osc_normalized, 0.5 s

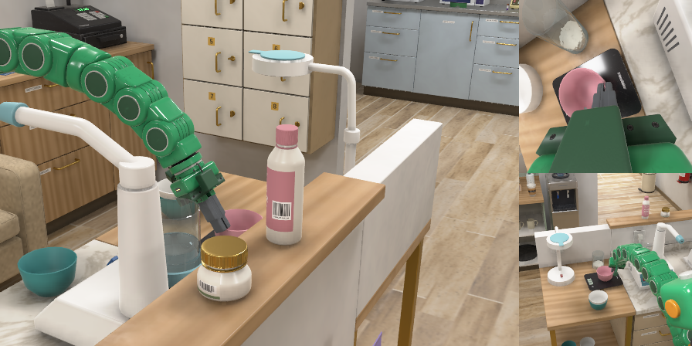R 951 102 87, 52 7 -85, -18 -97 -19, 2. Camera 1594 -903 663, -45 82 -36, 87 49 1

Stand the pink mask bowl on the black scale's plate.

[0.000, 0.000, 0.000, 0.000, 0.000, 0.000, 0.54]
